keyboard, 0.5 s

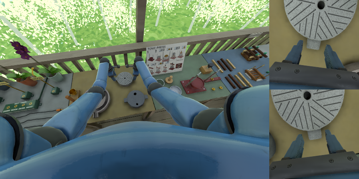R -5 773 552, -17 98 -1, -6 0 100, 58. L -207 773 541, 17 98 1, 5 0 -100, 58. Base. Camera 1597, 0 89 46, 100 0 0

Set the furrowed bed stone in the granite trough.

R> d1 f34 w1 L> d1 f33 w1
